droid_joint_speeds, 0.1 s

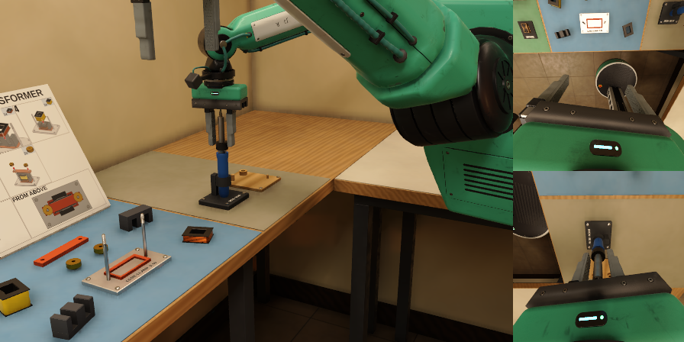R joints 106 5 -115 70 -66 75 127, 663 32 143, 0 0 -100, 93 37 0, 33. L joints -16 125 40 115 -51 92 -137, 437 331 383, 0 0 -100, 0 -100 0, 110. Torso joints 581. Base. Camera -176 873 466, 63 -71 -32, -76 -65 -2

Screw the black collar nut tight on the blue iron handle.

[-0.13, 0.04, 0.22, -0.03, -0.20, 0.15, -2.02, 0.70, 0.00, 0.00, 0.00, 0.00, 0.00, 0.00, 0.00, 0.00, 0.000, 0.000, 0.000, 0.00]
